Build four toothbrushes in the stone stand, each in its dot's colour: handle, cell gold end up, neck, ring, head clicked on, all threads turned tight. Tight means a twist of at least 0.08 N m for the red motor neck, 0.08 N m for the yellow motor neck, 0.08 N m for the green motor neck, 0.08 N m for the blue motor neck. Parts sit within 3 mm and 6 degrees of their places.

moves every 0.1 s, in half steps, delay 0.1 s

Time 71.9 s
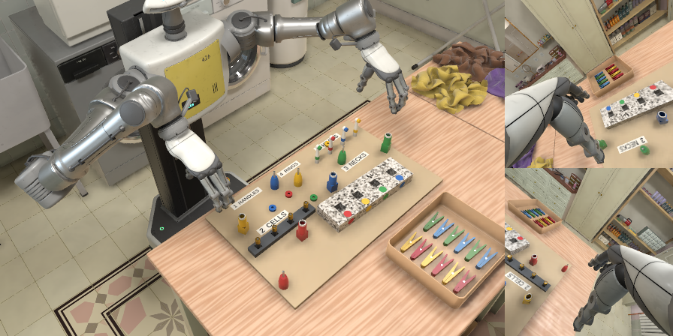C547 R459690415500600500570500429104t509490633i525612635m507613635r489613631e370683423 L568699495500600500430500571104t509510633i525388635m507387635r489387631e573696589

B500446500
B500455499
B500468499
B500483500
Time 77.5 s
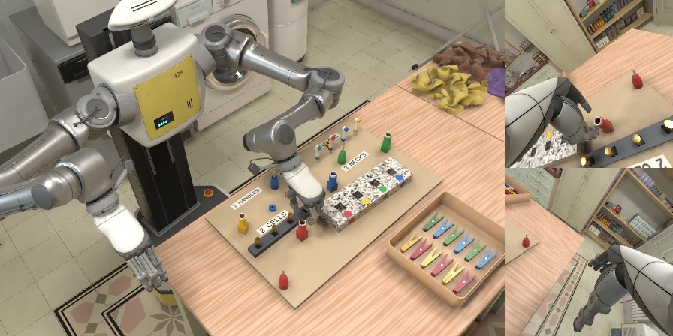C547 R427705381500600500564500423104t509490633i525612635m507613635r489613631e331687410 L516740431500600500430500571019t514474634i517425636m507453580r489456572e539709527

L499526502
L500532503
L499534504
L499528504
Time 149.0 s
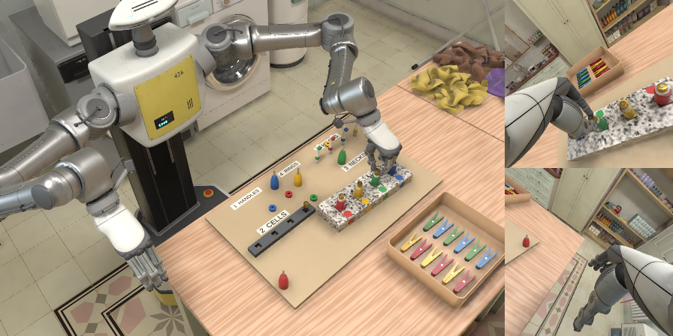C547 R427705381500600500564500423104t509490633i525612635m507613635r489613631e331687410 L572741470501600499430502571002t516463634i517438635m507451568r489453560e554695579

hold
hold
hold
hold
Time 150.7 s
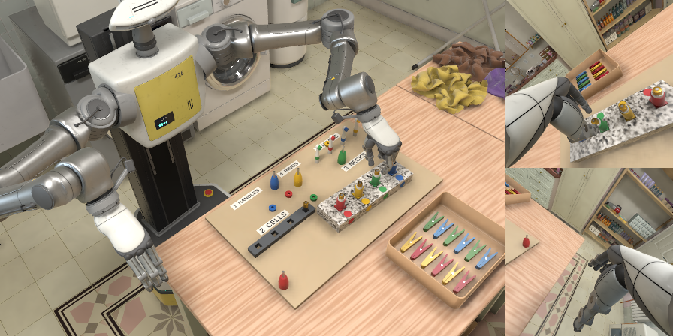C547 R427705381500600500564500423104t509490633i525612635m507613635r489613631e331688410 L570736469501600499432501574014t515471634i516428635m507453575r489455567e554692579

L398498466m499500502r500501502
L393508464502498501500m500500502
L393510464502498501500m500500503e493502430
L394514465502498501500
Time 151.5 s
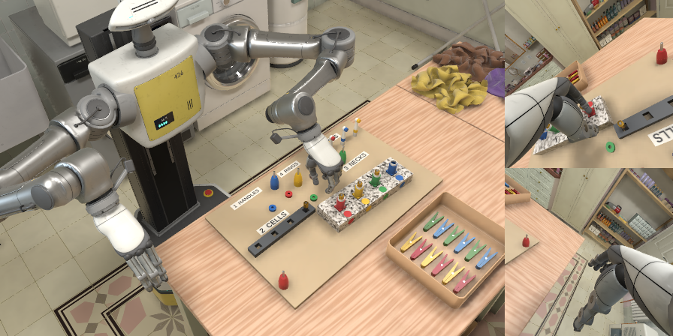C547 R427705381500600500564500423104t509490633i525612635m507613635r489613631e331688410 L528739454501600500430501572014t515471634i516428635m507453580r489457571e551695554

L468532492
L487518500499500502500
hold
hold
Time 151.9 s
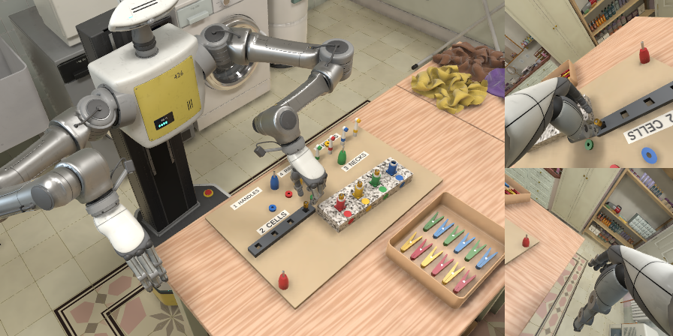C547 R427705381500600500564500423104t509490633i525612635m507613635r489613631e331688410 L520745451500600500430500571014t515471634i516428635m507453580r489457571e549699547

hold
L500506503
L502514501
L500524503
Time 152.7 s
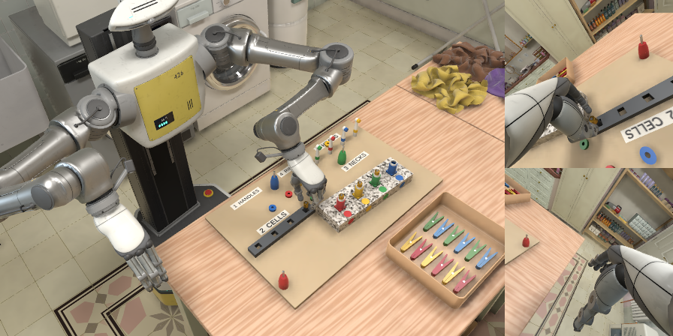C547 R427705381500600500564500423104t509490633i525612635m507613635r489613631e331688410 L520751451500600500430500571014t515471634i516428635m507453580r489457571e549703547

hold
hold
Lt500498500i500502500
L502498504500502500500t501495500i500505500
Li500505500e500496500
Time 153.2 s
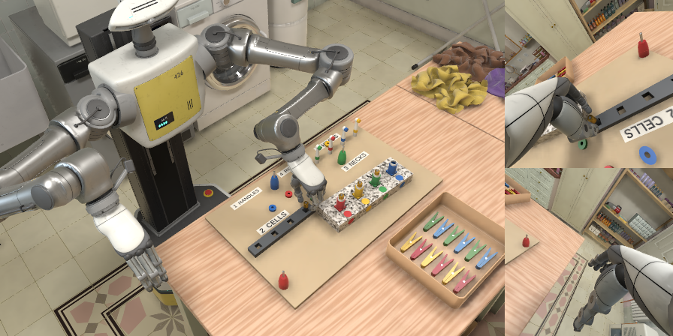C547 R427705381500600500564500423104t509490633i525612635m507613635r489613631e331688410 L520752451500600500430500571013t515470634i516429636m507453580r489457571e549704547

L500498503500502500500t501496500i501506500
L499498502500502500500t501496500i501506500
L499500504500504500500i501505500
Lt500496500i500506500
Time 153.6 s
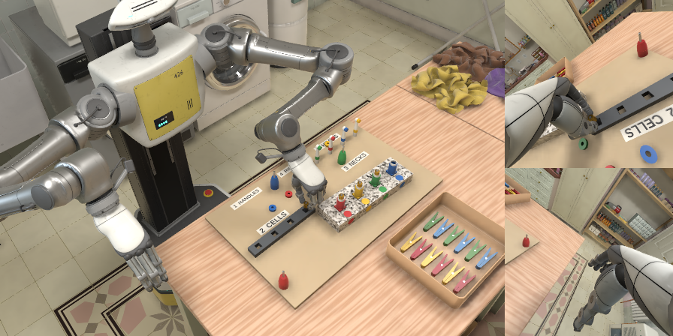C547 R427705381500600500564500423104t509490633i525612635m507613635r489613631e331687410 L520752451500600500431500573004t516465634i517436636m507453580r489457571e549703547

L500496503t500499500i500503499
L500482503t500494498i501507497m500500498r500500499
L502466504t501489497i502510496m500500496r500500497
L515446510t501488496i502510496
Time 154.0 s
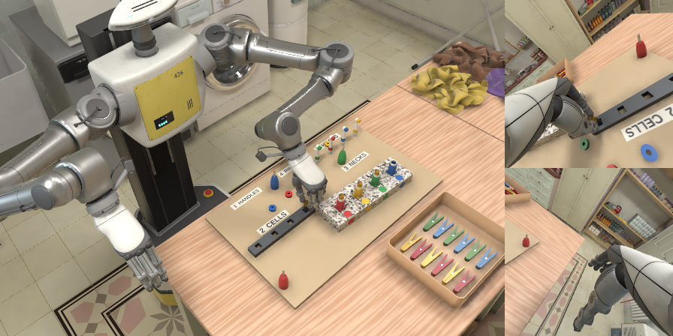C547 R427705381500600500564500423104t509490633i525612635m507613635r489613631e331687410 L520750451500600500432500573002t516464634i517438635m507453579r489457570e549702548

L535434518t501488496i502511496m500500497r500500497e509456528
L563440531t501489497m500500497r500500497e512458549
L584454540498500499500t501489497m500500497r500500497e514468565
L597466545t501489497m500500497r500500497
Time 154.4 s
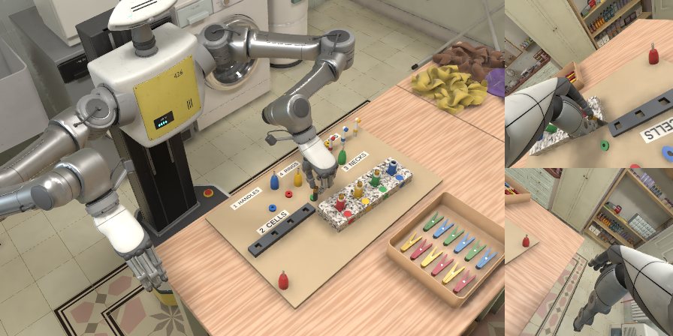C547 R427705381500600500564500423104t509490633i525612635m507613635r489613631e331687410 L530738456500600500432500573001t516463634i518438635m507453575r489457566e551695554

L600468545498498499500t501489497m500500497r500499497
L598468544t501489497m500500497r500499497
L596468544498498499500t501489497m500500497
L596468544498498499500t501489497m500500497r500499498
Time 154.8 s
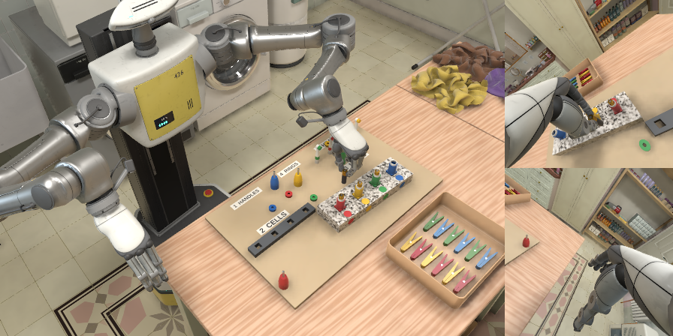C547 R427705381500600500564500423104t509490633i525612635m507613635r489613631e331687410 L550732464501600499431501573002t516463634i518438635m507453571r489456562e553690569

L597468545t501489497m500499498e500484551
L597476545498498499500t501489497m500499498r500499499e497482544
L597486545
L591500543500498497500t501489497r500499499
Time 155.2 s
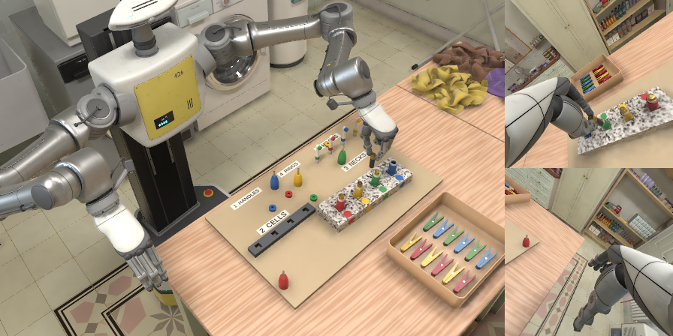C547 R427705381500600500564500423104t509490633i525612635m507613635r489613631e331687410 L570727473501600499431502572002t516463634i518438635m507452568r489455561e553687581

L582508538
L558518527498498499500
L533520517
L512516507
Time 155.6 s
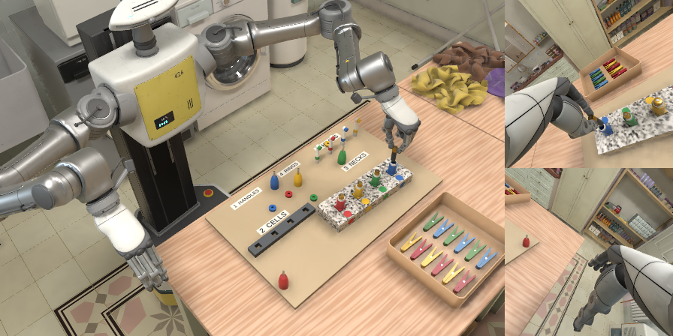C547 R427705381500600500564500423104t509490633i525612635m507613635r489613631e331687410 L585729479501600498430502571002t516463634i518438635m507452568r489454560e553688587

L502510504
hold
hold
hold
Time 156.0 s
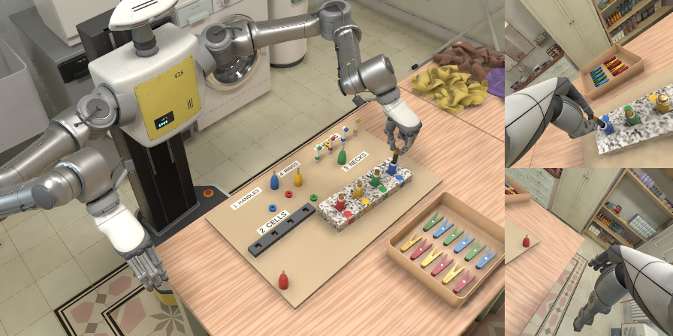C547 R427705381500600500564500423104t509490633i525612635m507613635r489613631e331687410 L586731480502600498430503571002t516463634i518438635m507452568r489454560e553689588

hold
hold
L497498500
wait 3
L499498502502500501500
L500500503507500503500
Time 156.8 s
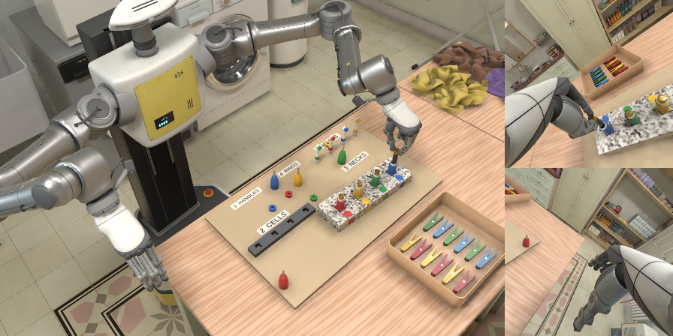C547 R427705381500600500564500423104t509490633i525612635m507613635r489613631e331687410 L586731480502600498430503571002t516463634i518438635m507452568r489454560e553689588

L500502503507500503500
L500504500
L500508503502500501500
L499508504
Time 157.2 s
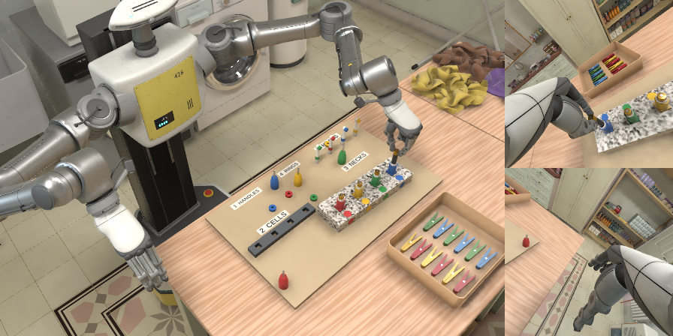C547 R427705381500600500564500423104t509490633i525612635m507613635r489613631e331687410 L586732480500600502430499571002t516463634i518438635m507452568r489454560e553689586

L499508504
L499510502
L499510502
L499508502
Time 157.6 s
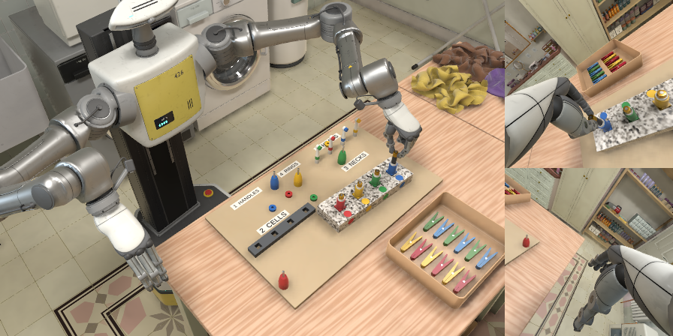C547 R427705381500600500564500423104t509490633i525612635m507613635r489613631e331687410 L586734480499600502430498571002t516463634i518438635m507452568r489454560e553690586

L499508502
L499510502
L499510502
L499510502
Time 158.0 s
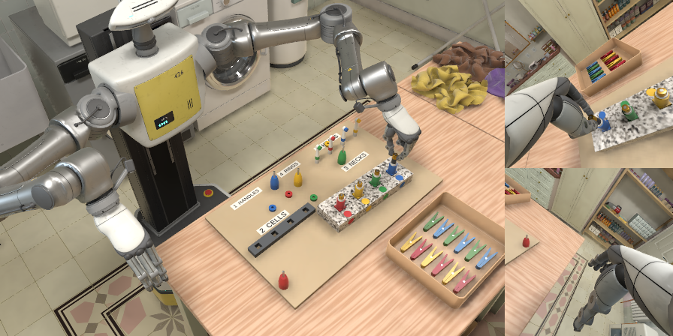C547 R427705381500600500564500423104t509490633i525612635m507613635r489613631e331687410 L586737480500600502430498571002t516463634i518438635m507452568r489454560e553691586

L499508502
L499508502t501488496i501510497
L499508502
L499510502
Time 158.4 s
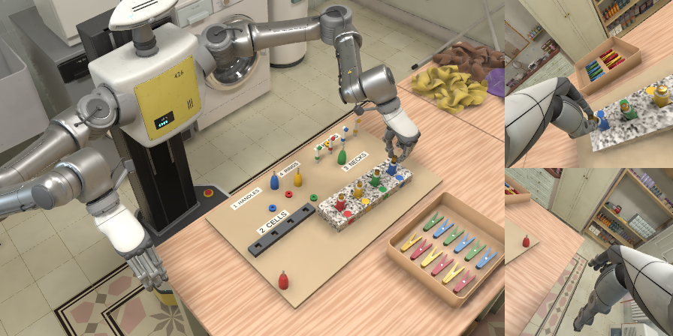C547 R427705381500600500564500423104t509490633i525612635m507613635r489613631e331687410 L586739480499600502430498571002t516463634i517437635m507452568r489454560e553692586

L499510502
L500510503t501490497i502512496
L499506504
L497502503
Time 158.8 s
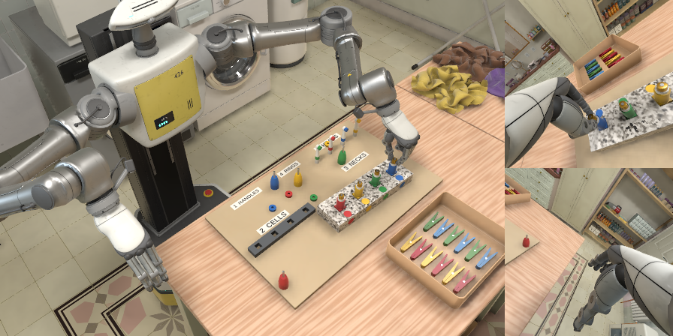C547 R427705381500600500564500423104t509490633i525612635m507613635r489613631e331687410 L586741480500600502430498571001t517462634i517437636m507452568r489454560e553693586

hold
hold
hold
R491488498500502500500 Lt500495498i501506498
R479480491500504500500 L500498503500498500500t500499500i500501500
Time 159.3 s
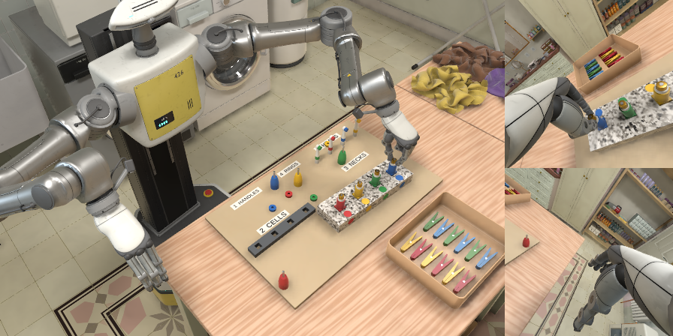C547 R427705381500600500564500423104t509490633i525612635m507613635r489613631e331687410 L586741480500600502430498571001t517462634i517437636m507452568r489454560e553694586

R458484482500508500500 Lt500501500i500499500
R445494476500512500500 L499498502500498500500i500499500
R451508478500512500500 L497498500500498500500t500501500i500499500
R469516485 L499498502500496500500i500499500
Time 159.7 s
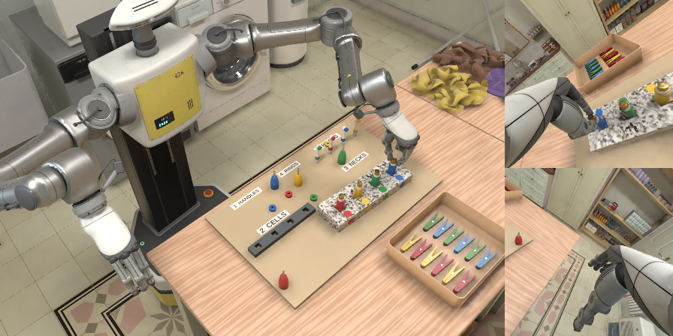C547 R420702377500600500560500420104t509490633i525612635m507613635r489613631e326684414 L586741480499600502429498570004t516464634i517435636m507452568r489454560e553694586

R487512494 L500498503t499504500i499495500m500500501r500500501
L500494503t499508500i499491500m500500502r500502505
L500482503t498510500i499490500m500501508r500501506
L496468499t499507500m500501505r500501506e499480492
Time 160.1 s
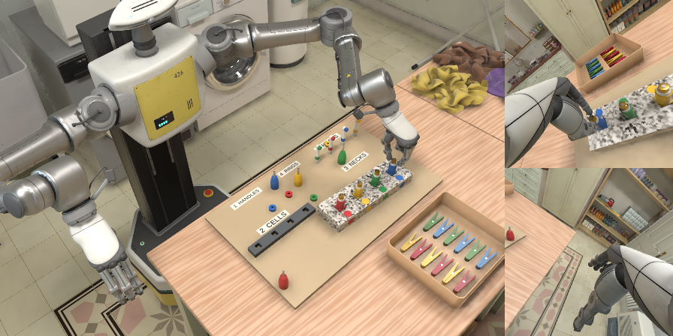C547 R416705375500600500557500418104t509490633i525612635m507613635r489613631e322683416 L586741480499600502428498569011t515468634i516430636m507452569r489455562e553694585

R499498502 L478458482498498499500m499501507r500501506
L459456462m499500506r500501505
L439472442
L427488431
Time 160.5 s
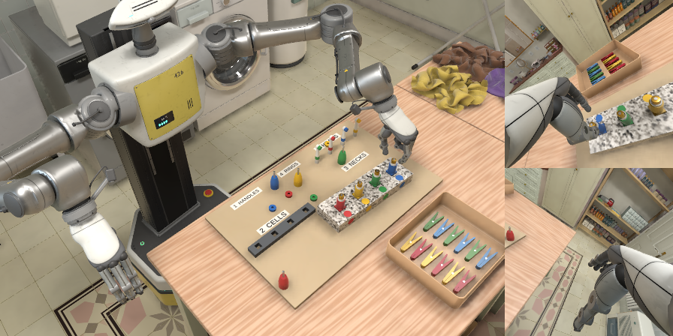C547 R416705375500600500557500418104t509490633i525612635m507613635r489613631e322683416 L582734476500600501427499568020t514475634i516423636m507453577r489456570e553690582

L423498424500498500500
L421502426m500500501e494506418
L423502427e490500417
L423502427
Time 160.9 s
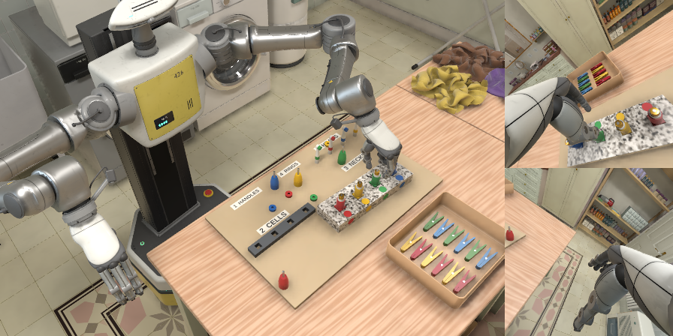C547 R416705374500600500557500418104t509490633i525612635m507613635r489613631e322683416 L567733460500600502426499568021t514475634i516423636m506453580r489456571e553691567

L423500427
L421502426497498500500
L423500427
R499498504 L423502427e467500411
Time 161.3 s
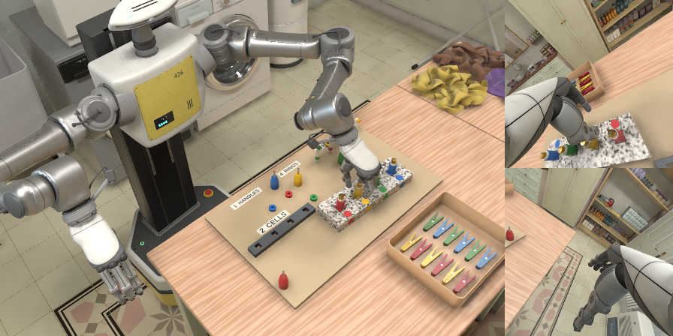C547 R416705374500600500557500418104t509490633i525612635m507613635r489613631e322683416 L551733444500600501426499567021t514475634i516423636m506453580r489456571e549692550

L423500427
L423500427500498500500
L423500427
L423502427498498499500
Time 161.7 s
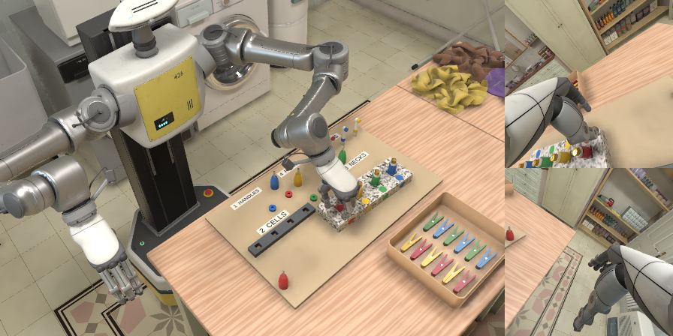C547 R416705375500600500557500418104t509490633i525612635m507613635r489613631e322683416 L535734428499600501425499566021t514475634i516423636m506453580r489456571e542692531

L423500427e442500419
L423502427e435500419
L423500427e429500422
L424504428497498500500e424500425
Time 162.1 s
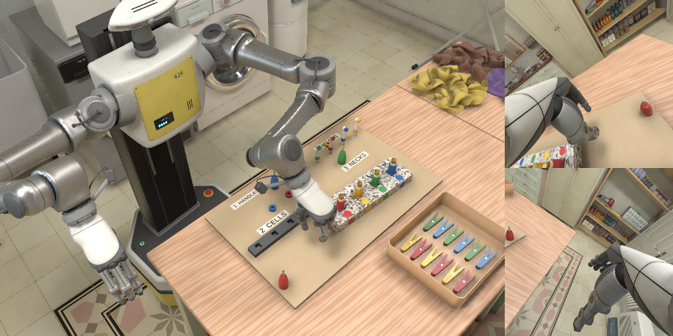C547 R416705375500600500557500418104t509490633i525612635m507613635r489613631e322683416 L519735412500600501425499566021t514475634i516423636m506453580r489456571e530691514

L431508433
L439516442
L458522463
L478524482
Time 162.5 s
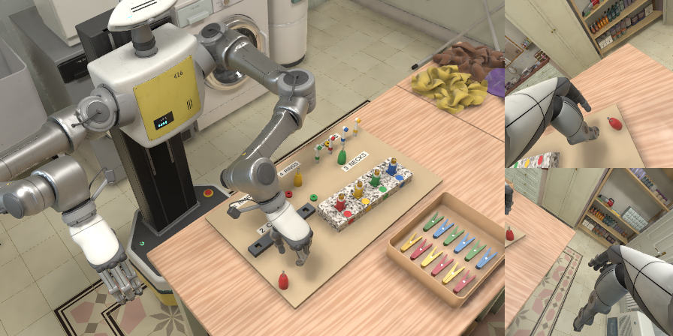C547 R416705374500600500557500418104t509490633i525612635m507613635r489613631e322683416 L504737398499600501424499565021t514475634i516423636m506453580r489456571e514692500

L495514496
L499504502
hold
hold
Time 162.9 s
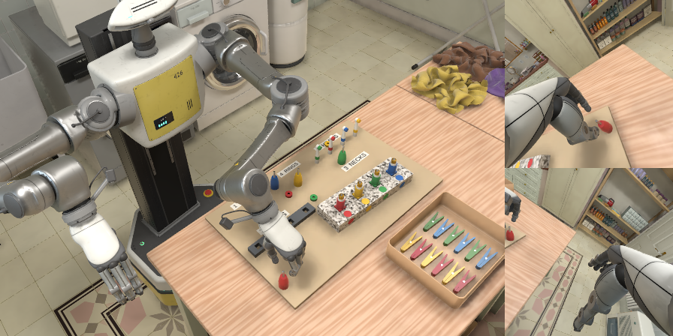C547 R416705375500600500557500418104t509490633i525612635m507613635r489613631e322683416 L501740395500600500424500565021t514475634i516423636m506453580r489456571e511694497

L499506502
L500518503
L500530503
L500538503
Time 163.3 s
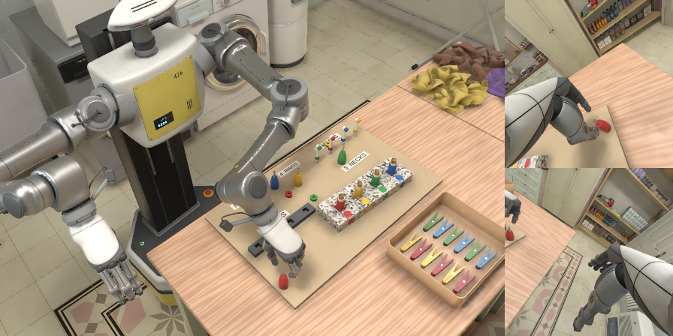C547 R416705375500600500557500418104t509490633i525612635m507613635r489613631e322683416 L501743395500600500424500565021t514475634i516423636m506453580r489456571e511696497

L500546503
L499550504
L499544504
L500538503e492518494
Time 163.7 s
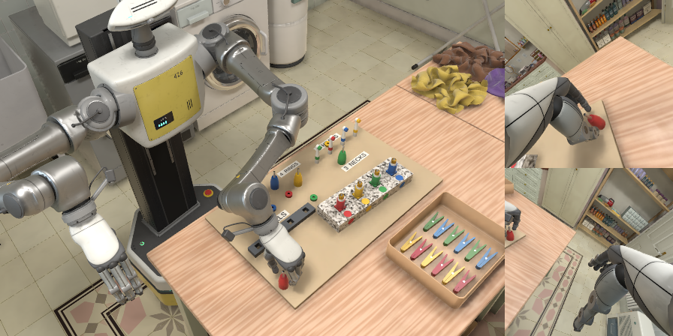C547 R416705375500600500557500418104t509490633i525612635m507613635r489613631e322683416 L501753395500600500424499565021t514475634i516423636m506453580r489456571e511701497

L500526503
L500516503
hold
hold
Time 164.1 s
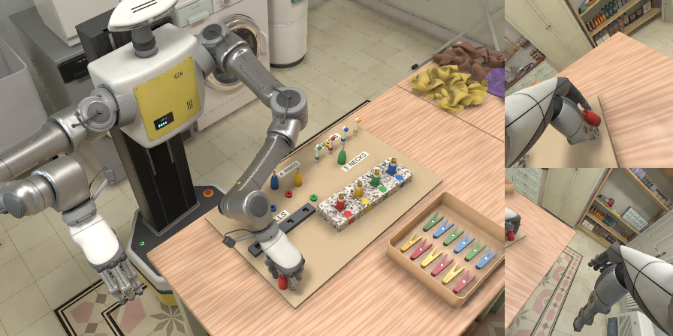C547 R416705375500600500557500418104t509490633i525612635m507613635r489613631e322683416 L501758395500600500424500565021t514475634i516423636m506453580r489456571e511704497

hold
hold
hold
L502498504
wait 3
L499498504498498499500t500497500i500506499
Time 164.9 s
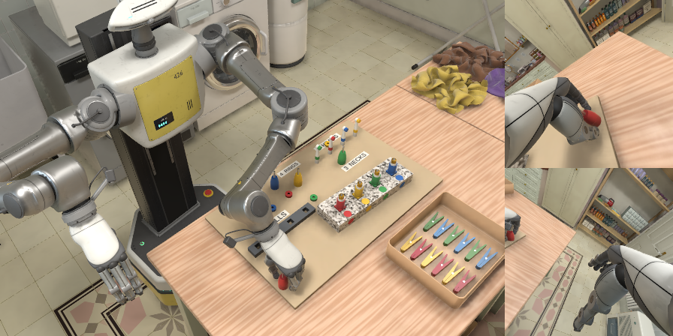C547 R416705375500600500557500418104t509490633i525612635m507613635r489613631e322683416 L501758395500600500424500565021t514475634i516423636m506453580r489456571e511704497

Lt501495500i500508499
L499498504500498500500
L500496503500498500500t500496500i500505500
L500496503500496500500t500496500i500504500
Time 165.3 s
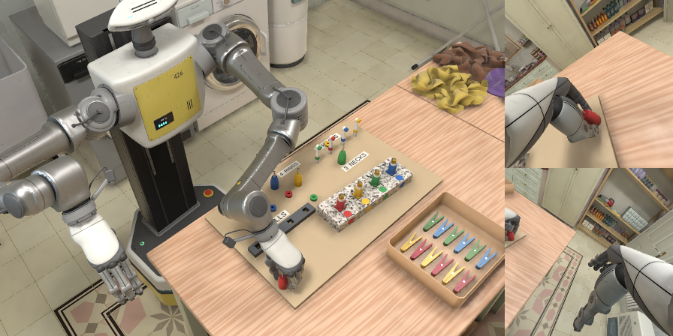C547 R416705375500600500557500418104t509490633i525612635m507613635r489613631e322683416 L501758395500600500423500564013t515471634i516430635m507453580r489456571e511705497

Lt500498499i500502499
L499498504500498500500t500494498i501506498m500500498r500500498
L500496503500498500500t501491497i502509497m500500496r500500497
L500484503t500491498r500500497
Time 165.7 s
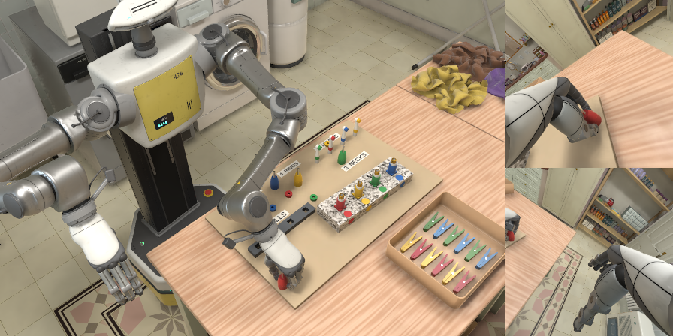C547 R416705375500600500557500418104t509490633i525612635m507613635r489613631e322683416 L501758395500600500422500563011t515470634i517431635m507453579r489456570e510704497

L504470508500498500500t500490498i501510498m500500497r500500497
L515454525500492500500t501490498m500500497r500500497
L530448542500484500500t501490498i501510497m500500497r500500497
L545450562500476500500t501489497i502512496m500500497r500499497
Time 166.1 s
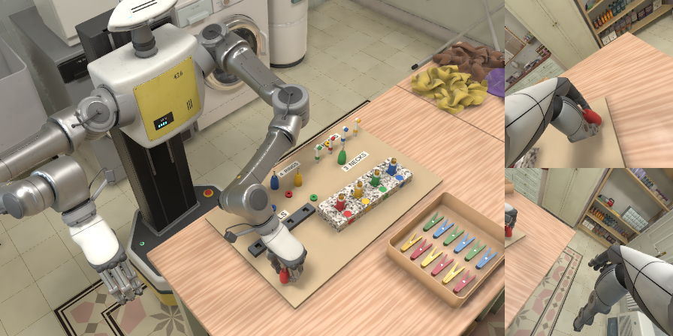C547 R416705374500600500557500418104t509490633i525612635m507613635r489613631e322683416 L503752398500600500419500559011t515469634i517432635m507453574r489456566e512702498

L556458574500472500500t501487497i502513496m500500497r500499497e549478538
L562464582500470500500t501486496m500500497r500499497e554480544
L562466582500468500500t501486496m500500497e549486545
L561466580501468498500t501486496m500499497r500499498e544490544
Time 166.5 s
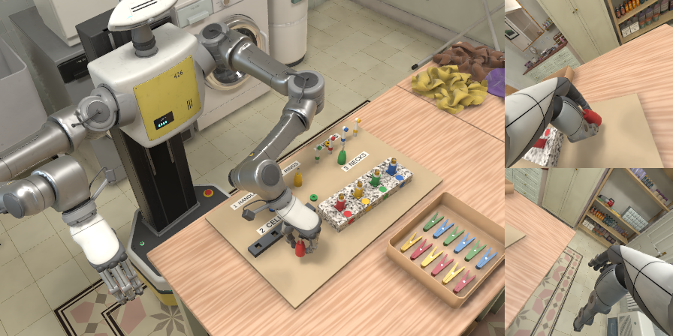C547 R416705375500600500557500418104t509490633i525612635m507613635r489613631e322683416 L515744412500600499409501542010t515469634i517432635m507453571r489455562e523697507

L561466580503468500500t501487497e538488542
L561466583503468500500t501487497r500499499e539470547
L561468583501468498500t501487497e537438553
L562468582501468498500t501487496e530414555
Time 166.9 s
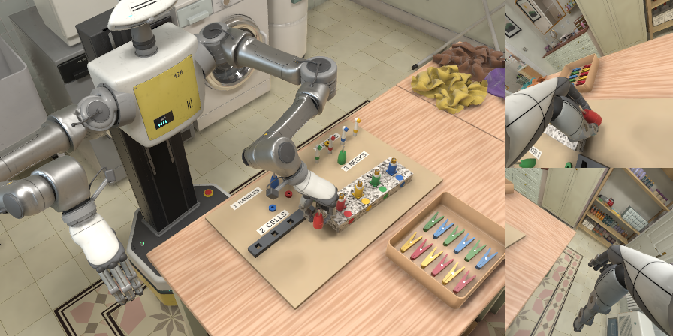C547 R416705375500600500557500418104t509490633i525612635m507613635r489613631e322682417 L527737428501600499402501521011t515469634i517432635m507452568r489454560e533694517

L561466580503468500500t501487496e521414550
L558474578503470500500t501487496e518432551
L553486569503474500500t501487497e514456543
L538502549502480501500t501487497e511484527
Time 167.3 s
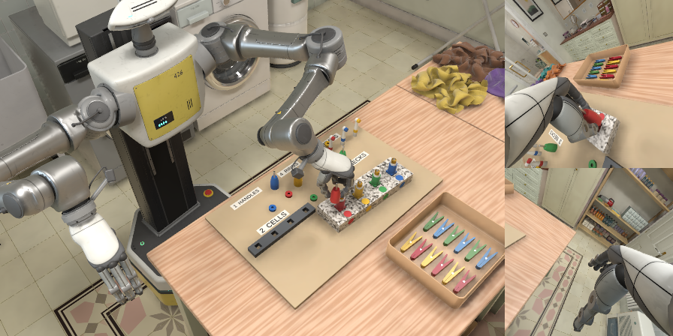C547 R416705375500600500557500418104t509490633i525612635m507613635r489613631e322682417 L539732444502600499400502499011t515469634i517432635m507452568r489454560e538678529

L523512529500488500500t501487497
L509516515t501487497
L502510507t501487497
Lt501487496
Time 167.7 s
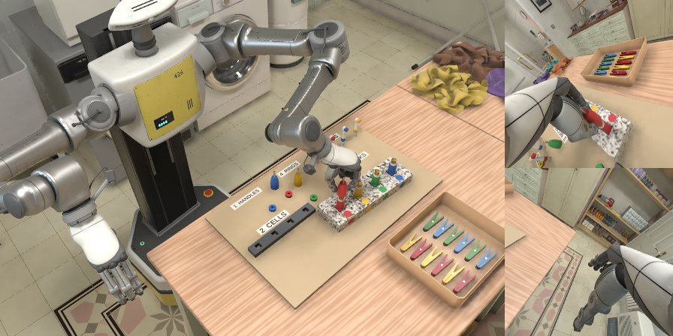C547 R416705375500600500557500418104t509490633i525612635m507613635r489613631e322682417 L544734449502600500400502492011t515469634i517432635m507452568r489454560e541676534

Lt501487496
Lt501487496
Lt501487497
Lt501487497
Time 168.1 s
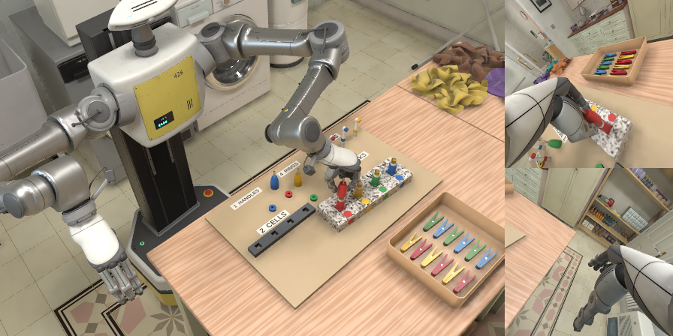C547 R416705375500600500557500418104t509490633i525612635m507613635r489613631e322682417 L544734449502600500400502492011t515469634i517432635m507452568r489454560e541676534

L501502506497500503500t501487497
L502506507495500506500t501487497
L504512508t501487496
L501516506t501487496
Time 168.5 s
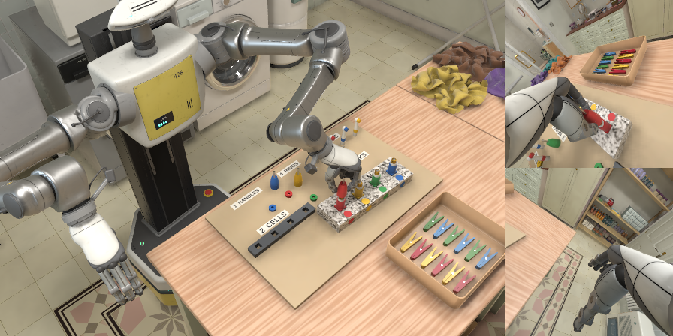C547 R416705375500600500557500418104t509490633i525612635m507613635r489613631e322682417 L544735450500600498400499492011t515469634i517432635m507452568r489454560e542677535

L499516504t501487496
L499514502t501487497
L499510502t501487497
L500506503t501487497
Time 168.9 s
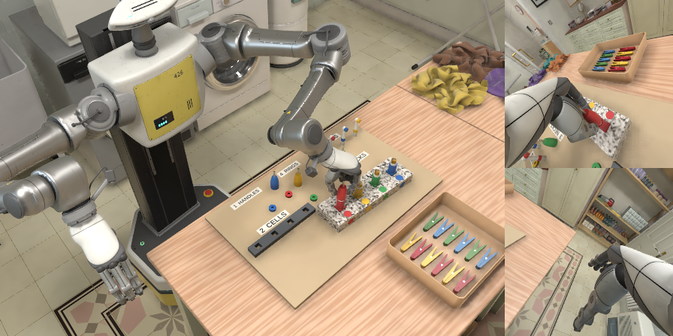C547 R416705375500600500557500418104t509490633i525612635m507613635r489613631e322682417 L544739450499600498400499492011t515469634i517432635m507452568r489454560e542679536

Lt501487497
Lt501487496
Lt501487496
Lt501487496
L500500503500506500500t501487497
L500500503500542500500t501487497
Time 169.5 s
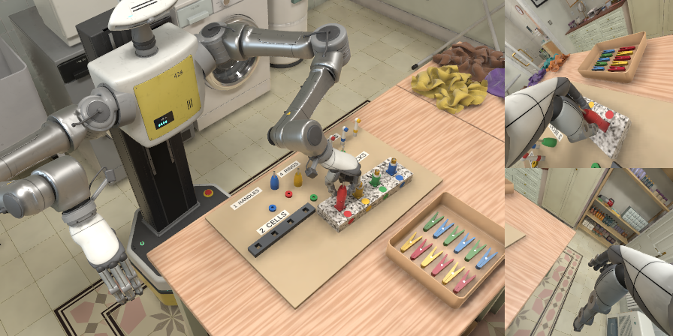C547 R416705375500600500557500418104t509490633i525612635m507613635r489613631e322682416 L544739450499600498400499492011t515469634i517432635m507452568r489454560e542680535

L502500501499582502500t501487497e528500567
L505500504499604502500t501487497
L503500503499610502500t501487497
L503500500499610502500t501487497e524508579
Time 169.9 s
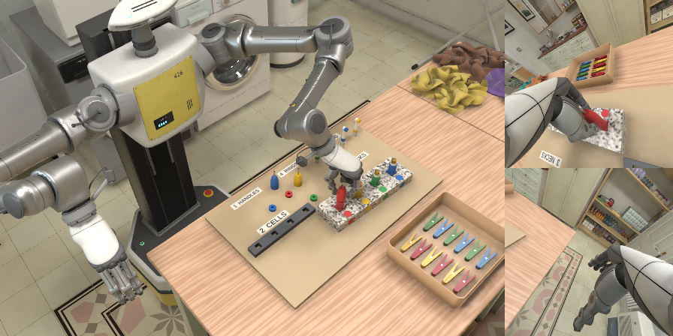C547 R416705375500600500557500418104t509490633i525612635m507613635r489613631e322683416 L544740449498600499408499539011t515469634i517432635m507452568r489454560e547680547

L501500498499608502500t501487497
L500500500497606500500t501487496
L502500501497604500500t501487496
L502498501499600502500t501487496
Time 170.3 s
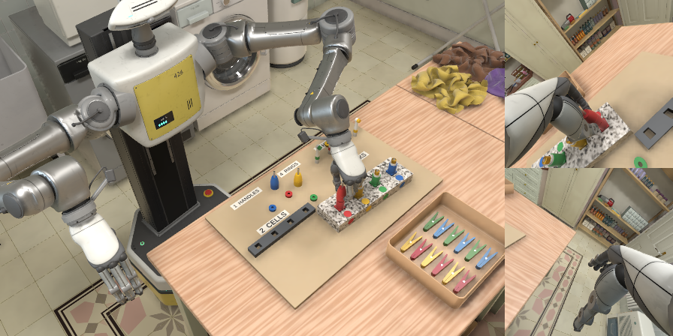C547 R416705375500600500557500418104t509490633i525612635m507613635r489613631e322683417 L544740449498600501461498592011t515469634i516432635m507452568r489454560e551681560

L503498500499598502500t501487497
L498498499499600502500t501487497e500552462
L497498500500604503500t501487497i502513496
L496500502500608503500t501487497
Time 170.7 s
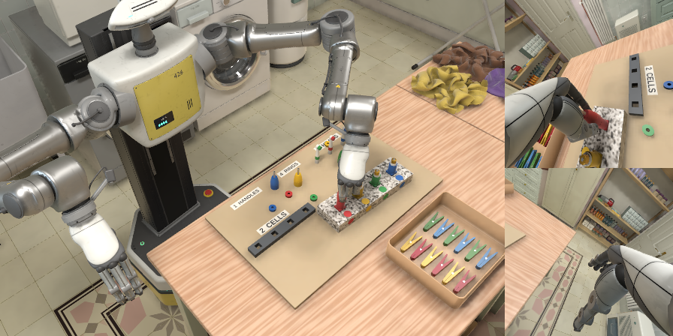C547 R416705375500600500557500418104t509490633i525612635m507613635r489613631e322683417 L544739448500600502530498595011t515469634i516432635m507452568r489454560e551684558

L494498501500608503500t501487497
L494498501502610501500t501487496
L495498503502610501500t501487496e440502368
L495498503502610501500t501487496
